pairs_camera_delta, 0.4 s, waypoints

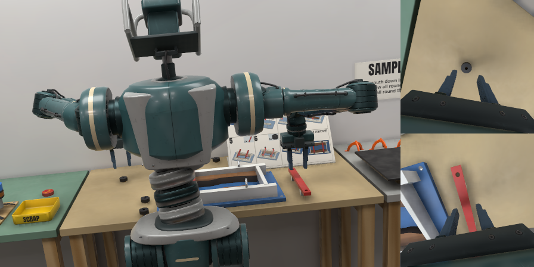R 347 114 1657, 9 96 26, 100 -9 1, 40. L -310 122 1849, 9 96 26, 95 -17 27, 47. Base. Camera 1550, -9 -96 -26

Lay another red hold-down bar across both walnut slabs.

R: position x=+1 y=+45 z=+13 rotation rx=+0.5 ry=+0.0 rz=-0.1 | L: position x=+0 y=+0 z=+0 | base forward=+0 left=+0 turn_left=+0.0
